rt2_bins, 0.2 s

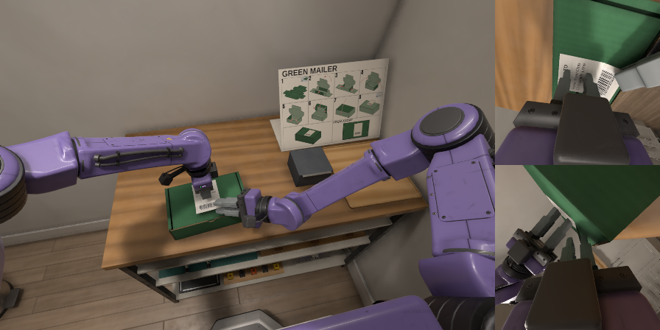R 451 -7 879, 44 83 -35, -57 -5 -82, 14. L 521 32 867, 7 0 -100, -99 -9 -7, 28. Base. Head -12 52. Camera 122 -15 1478, 60 -13 -79, -21 -98 0

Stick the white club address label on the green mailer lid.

0 116 103 140 128 128 128 216 128 128 128 128 128 128 179 128 128 128 128 128
